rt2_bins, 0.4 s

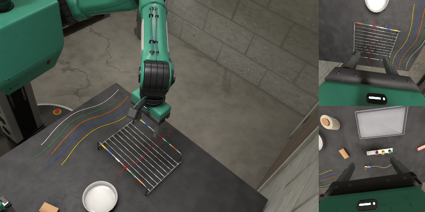R 548 -450 143, 0 0 -100, 0 -100 0, 110. L 663 16 204, 1 -1 -100, -99 13 -1, 70. Camera 919 -442 908, -29 59 -76, 81 57 13

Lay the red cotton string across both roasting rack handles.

0 128 128 128 128 128 128 0 130 148 139 127 128 128 93
